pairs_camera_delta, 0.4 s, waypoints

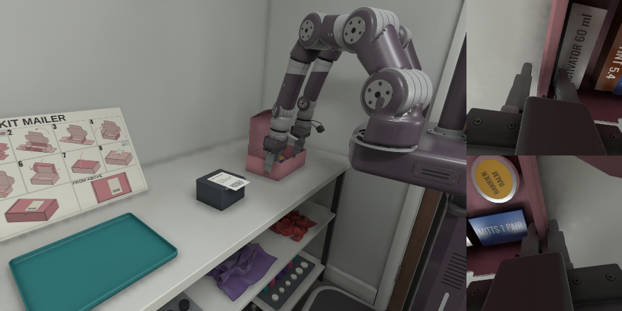R 294 -16 1172, -8 93 37, 62 -24 75, 14. L 147 44 997, -13 91 40, 63 -24 74, 34. Base. Camera 423, 4 -94 -34

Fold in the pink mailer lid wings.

R: position x=+1 y=+2 z=+0 rotation rx=-0.1 ry=+0.1 rz=-0.3 grip=-2 | L: position x=-1 y=-44 z=-16 rotation rx=+0.0 ry=-0.3 rz=+0.1 grip=+32 | base forward=-1 left=+0 turn_left=+0.0
